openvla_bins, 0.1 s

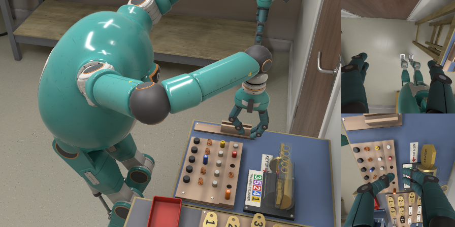R 215 48 1241, 1 77 64, 97 15 -20, 14, tips 0 -16 145, 12 15 147, -12 15 147. L 312 -299 1541, 0 76 65, -22 63 -74, 126, tips 0 75 145, 12 -74 147, -12 -74 147. Base. Camera 974, 0 -76 -65

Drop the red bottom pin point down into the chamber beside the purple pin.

122 135 141 129 128 129 29 128 128 128 128 128 128 128 128 128 128 128 128 128 128 128 255 128 128 128 128 128 128 128 128 128 128 128 128
